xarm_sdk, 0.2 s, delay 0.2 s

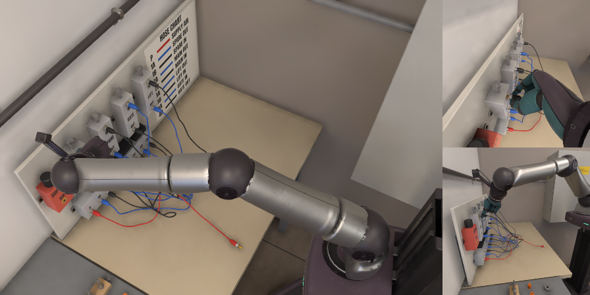R 775 -60 310, 51 -20 -84, -35 -94 1, 1, tips 15 36 124, 16 58 125, 7 45 63, -11 43 56, -22 41 51. Base. Camera 245 507 1280, 16 -57 -80, -96 -27 0
arm.set_servo_cartesian([774.9, -59.9, 310.5, 179.4, -32.9, -20.1])
arm.set_gripper_position(11)
arm.move_thumb(15.0, 35.6, 123.8)
arm.move_index(15.9, 58.4, 125.5)
arm.move_middle(7.0, 45.3, 62.8)
arm.move_ring(-10.5, 42.7, 56.4)
arm.move_little(-21.9, 41.4, 51.2)
base.move(0.0, 0.0, 0.0)

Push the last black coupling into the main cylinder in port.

arm.set_servo_cartesian([777.7, -61.0, 310.5, 179.5, -33.1, -20.1])
arm.set_gripper_position(3)
arm.move_thumb(21.1, 52.8, 117.7)
arm.move_index(19.6, 38.6, 117.3)
arm.move_middle(6.9, 45.4, 62.8)
arm.move_ring(-10.7, 42.9, 56.3)
arm.move_little(-21.5, 41.5, 51.1)
base.move(0.2, 0.0, 0.0)
